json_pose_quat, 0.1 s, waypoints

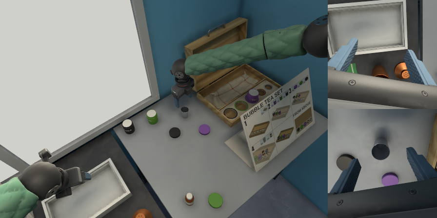R 872 -40 120, -1 0 -100, 44 -90 0, 80. L 547 461 283, 35 0 -94, -1 -100 0, 81. Base. Camera 198 187 955, 61 -11 -78, -30 -95 -10
{"right": {"position": [0.872, -0.040, 0.120], "rotation": [0.001, 0.974, 0.226, -0.003], "gripper": 0.080}, "left": {"position": [0.547, 0.461, 0.283], "rotation": [0.001, -0.984, 0.005, -0.176], "gripper": 0.081}, "base": [0.000, 0.000, 0.000]}

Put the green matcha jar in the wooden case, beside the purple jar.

{"right": {"position": [0.895, 0.100, 0.110], "rotation": [0.001, 0.974, 0.225, 0.004], "gripper": 0.084}, "left": {"position": [0.547, 0.460, 0.283], "rotation": [0.001, -0.984, 0.004, -0.176]}, "base": [0.000, 0.000, -0.001]}
